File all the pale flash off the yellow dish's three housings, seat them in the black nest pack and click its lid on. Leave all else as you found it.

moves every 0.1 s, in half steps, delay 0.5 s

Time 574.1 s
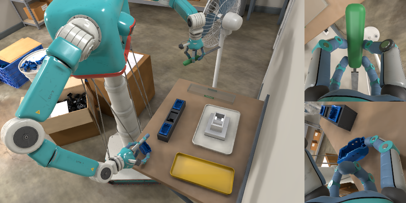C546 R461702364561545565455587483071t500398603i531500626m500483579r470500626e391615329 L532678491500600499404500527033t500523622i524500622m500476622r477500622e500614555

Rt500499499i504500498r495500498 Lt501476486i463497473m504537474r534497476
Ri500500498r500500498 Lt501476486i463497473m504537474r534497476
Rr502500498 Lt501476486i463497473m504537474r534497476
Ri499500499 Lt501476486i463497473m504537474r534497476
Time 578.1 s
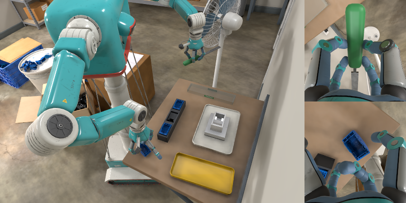C546 R463693364500600500428500569071t500398602i543500623m500483579r457500623e424599318 L532678491500600499404500527033t500523622i524500622m500476622r477500622e500615555

R499524504500508500500 Li463497473m504537474r535497476
R499526504500506500500 Li463497473m504537474r535497476
R501524502 Lt501476487i463497473m504537474r535497476
R501520502 Lt501476487i463497473m504537474r535497476
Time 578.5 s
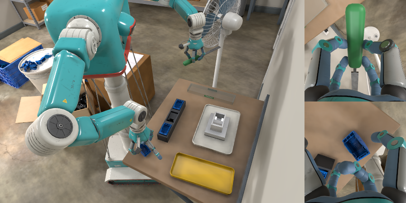C546 R463693364500600500428500569071t500398602i543500623m500483579r457500623e424599318 L532678491500600499404500527033t500523622i524500622m500476622r477500622e500615555

R498516501 Lt501476487i463497473m504537474r535497476
Lt501476487i463497473m504537474r535497476
Lt501476487i463497473m504537474r535497476
Lt501476487i463497473m504537474r535497476
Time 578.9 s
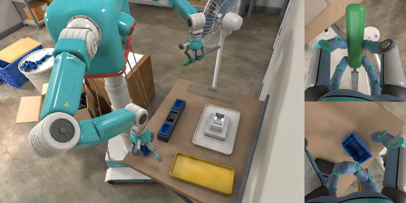C546 R463698365500600501431499572071t500398602i543500623m500483579r457500623e424605319 L532678491500600499404500527033t500523622i524500622m500476622r477500622e500615555

Lt501476487i463497473m504537474r535497476
R500498500i488500500r512500500 Lt501476487i463497473m504537474r535497476
Ri491500502r509500502 Lt501476487i463497473m504537474r535497476
Ri491500502r509500502 Lt501476487i463497473m504537474r535497476
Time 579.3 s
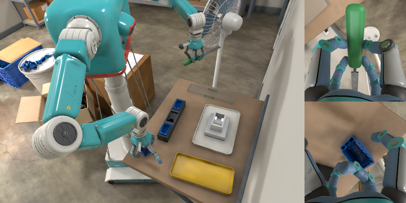C546 R463701365500600501431499572071t500398602i543500623m500483579r457500623e423607320 L532678491500600499404500527033t500523622i524500622m500476622r477500622e500615555

Ri491500501r509500501 Lt501476487i463497473m504537474r535497476
Ri489500500r511500500 Lt501476487i463497473m504537474r535497476
Ri488500499r512500499 Lt501476487i463497473m504537474r535497476
Ri488500498r512500498 Lt501476487i463497473m504537474r535497476
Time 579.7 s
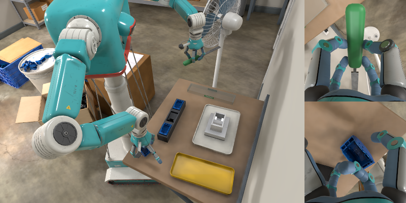C546 R463701365500600501431499572071t500398602i539500624m500483579r462500624e423607320 L532678491500600499404500527033t500523622i524500622m500476622r477500622e500615555

Ri491500498r509500498 Lt501476487i463497473m504537474r535497476
Ri489500497r511500497 Lt501476487i463497473m504537474r535497476
Ri487500496r514500496 Lt501476487i463497473m504537474r535497476
Lt501476487i463497473m504537474r535497476
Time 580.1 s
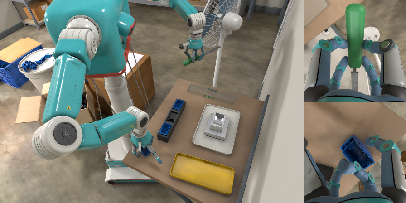C546 R463701365500600501431499572071t500398602i528500625m500483579r473500625e423607320 L532678491500600499404500527033t500523622i524500622m500476622r477500622e500615555

Lt501476487i463497473m504537474r535497476
Rr513500495 Lt501476487i463497473m504537474r535497476
R498490501 Lt501476487i463497473m504537474r535497476
R498470501 Lt501476487i463497473m504537474r535497476
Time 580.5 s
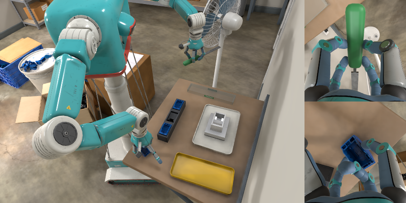C546 R463701365500600501431499572071t500398602i523500625m500483579r478500625e423607320 L532678491500600499404500527033t500523622i524500622m500476622r477500622e500615555

R508452504502504499500 Lt501476487i463497473m504537474r535497476
R523440511505510502500 Lt501476487i463497473m504537474r535497476
R550442520510518505500 Lt501476487i463497473m504537474r535497476
R581458530518530508500 Lt501476487i463497473m504537474r535497476
R604470539521538510500 Lt501476487i463497473m504537474r535497476
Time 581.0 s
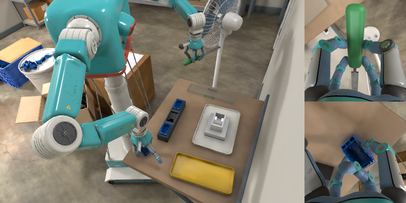C546 R463700365500600501431499572071t500398602i523500625m500483579r478500625e423607319 L532678491500600499404500527033t500523622i524500622m500476622r477500622e500615555

R612474544517542511500 Lt501476487i463497473m504537474r535497476
R610476545509542512500 Lt501476487i463497473m504537474r535497476
R608476545500540511500 Lt501476487i463497473m504537474r535497476
R608476545491540510500 Lt501476487i463497473m504537474r535497476
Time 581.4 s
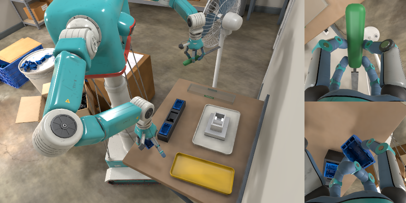C546 R474688369497600508442492581071t500398602i523500625m500483579r478500625e430602319 L532678491500600499404500527033t500523622i524500622m500476622r477500622e500615555

R608476545483540511500 Lt501476487i463497473m504537474r535497476
R611476547476540509500 Lt501476487i463497473m504537474r535497476
R609476547469540507500 Lt501476487i463497473m504537474r535497476
R609476547462540506500 Lt501476487i463497473m504537474r535497476
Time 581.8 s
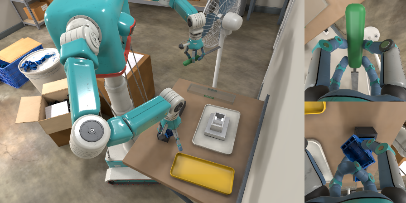C546 R495684378493598517466482592071t500398602i523500625m500483579r478500625e441612323 L532678491500600499404500527033t500523622i524500622m500476622r477500622e500615555

R608476550452540503500 Lt501476487i463497473m504537474r535497476
R601478548449538500500 Lt501476487i463497473m504537474r535497476
R590482542451534499500e592458635 Lt501476487i463497473m504537474r535497476
R571484531457528499500e572456627 Lt501476487i463497473m504537474r535497476
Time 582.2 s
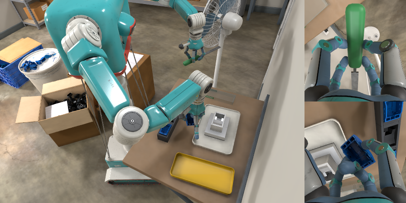C546 R522679389489599502500498600071t500398603i523500625m500483579r478500625e472622342 L532678491500600499404500527033t500523622i524500622m500476622r477500622e500615555

R550486520469520496500 Lt501476487i463497473m504537474r535497476
R528492511482512496500 Lt501476487i463497473m504537474r535497476
R512496504491504499500 Lt501476487i463497473m504537474r535497476
Lt501476487i463497473m504537474r535497476
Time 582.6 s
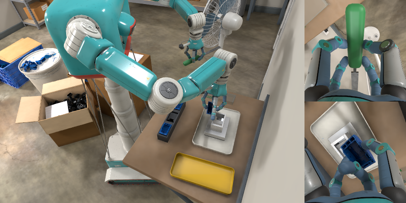C546 R541675397484595474524529593071t500398603i523500625m500483579r478500625e490619362 L532678491500600499404500527033t500523622i524500622m500476622r477500622e500615555

Lt501476487i463497473m504537474r535497476
Lt501476487i463497473m504537474r535497476
Lt501476487i463497473m504537474r535497476
Lt501476487i463497473m504537474r535497476
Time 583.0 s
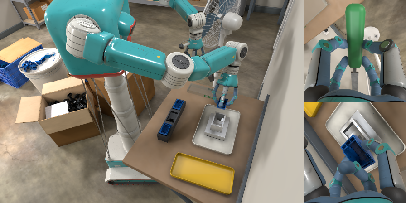C546 R551673401481588457536547581071t500398603i523500625m500483579r478500625e501612384 L532678491500600499404500527033t500523622i524500622m500476622r477500622e500614555

R496496499 Lt501476487i463497473m504537474r535497476
Lt501476487i463497473m504537474r535497476
Lt501476487i463497473m504537474r535497476
Lt501476487i463497473m504537474r535497476
R498496501 Lt501476487i463497473m504537474r535497476
R497496499502500499500 Lt501476487i463497473m504537474r535497476
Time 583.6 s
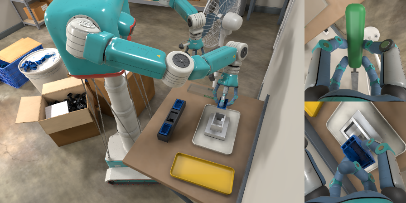C546 R551673401481588457536547581071t500398603i523500625m500483579r478500625e501612385 L532678491500600499404500527033t500523622i524500622m500476622r477500622e500614555

R493502486510500503500 Lt501476487i463497473m504537474r535497476
R486508467517500506500 Lt501476487i463497473m504537474r535497476
R479514448527502509500 Lt501476487i463497473m504537474r535497476
R476518441531502510500 Lt501476487i463497473m504537474r535497476
R482526456526500507500 Lt501476487i463497473m504537474r535497476
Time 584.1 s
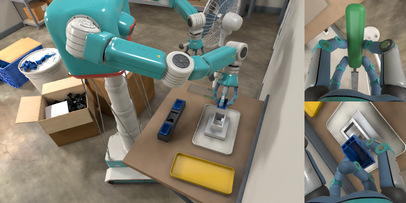C546 R551673401481588457536547581071t500398603i523500625m500483579r478500625e501612384 L532678491500600499404500527033t500523622i524500622m500476622r477500622e500614555

R489532476517500505500 Lt501476487i463497473m504537473r535497476
R496530495 Lt501476487i463497473m504537473r535497476
R499524504 Lt501476487i463497473m504537473r535497476
R500516506 Lt501476487i463497473m504537474r535497476
